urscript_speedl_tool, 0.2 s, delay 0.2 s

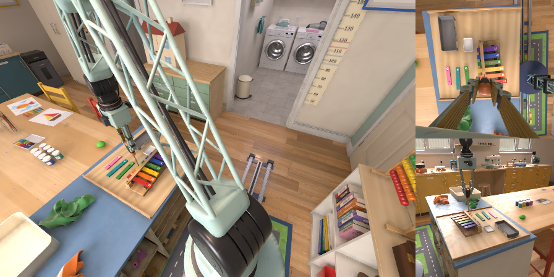R -402 620 595, 0 100 -1, 79 0 -61, 31. Camera 1648, 0 69 72, 100 0 0

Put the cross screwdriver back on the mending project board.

speedl(in_tool([0.089, -0.045, -0.001, 0.02, -0.02, 1.36]), a=5)
rq_move(254)
